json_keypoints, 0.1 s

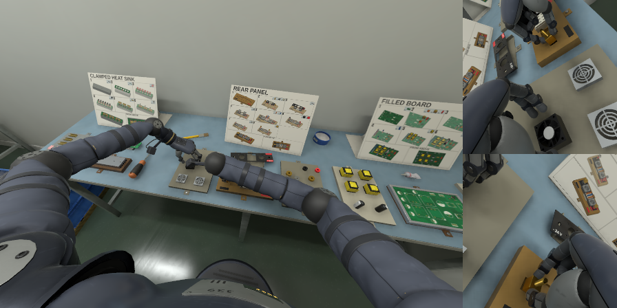R 484 112 843, -10 -11 -99, 99 0 -11, 5, tips 15 33 124, 16 61 125, 7 45 63, -10 43 56, -22 42 51. L 533 298 848, 0 0 -100, -15 99 0, 50, tips 14 -15 125, 24 -79 126, 6 -79 126, -10 -40 66, -21 -39 60. Base. Camera 126 15 1427, 64 13 -76, 19 -98 0
{"right": {"points": [497.0, 124.8, 961.7, 472.1, 111.7, 844.3, 496.8, 111.8, 841.7], "thumb": [15.2, 32.8, 123.8], "index": [15.7, 60.6, 125.4], "middle": [6.5, 44.7, 62.7], "ring": [-10.1, 43.4, 55.6], "little": [-21.8, 41.7, 51.0]}, "left": {"points": [533.2, 297.9, 968.3, 527.8, 331.9, 848.2, 538.6, 263.3, 848.4], "thumb": [14.5, -14.5, 124.5], "index": [24.2, -78.9, 125.8], "middle": [6.4, -79.2, 125.6], "ring": [-10.2, -40.2, 65.9], "little": [-21.1, -39.0, 59.6]}, "base": [0.0, 0.0, 0.000]}

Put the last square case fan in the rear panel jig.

{"right": {"points": [497.5, 126.0, 959.9, 475.0, 113.0, 842.4, 494.8, 113.1, 840.2], "thumb": [16.2, 45.4, 120.0], "index": [17.5, 48.6, 121.4], "middle": [6.5, 44.8, 62.7], "ring": [-10.3, 43.7, 55.4], "little": [-21.4, 41.6, 51.0]}, "left": {"points": [533.3, 298.1, 958.7, 528.2, 332.3, 838.7, 538.5, 263.3, 838.8], "thumb": [14.6, -14.4, 124.5], "index": [24.2, -79.1, 125.8], "ring": [-10.2, -40.2, 65.0], "little": [-21.6, -39.1, 59.0]}}
